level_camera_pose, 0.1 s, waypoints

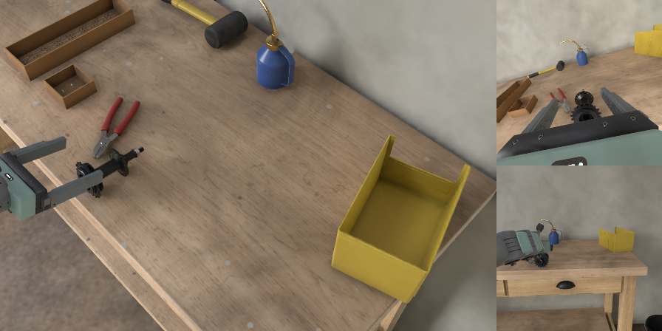R -307 764 600, 63 34 70, 73 5 -68, 96. Base. Camera 867, 0 79 61, 100 0 0
R423691400563534570573505432096 B500500500

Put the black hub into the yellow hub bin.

R428690400541560568575521437056
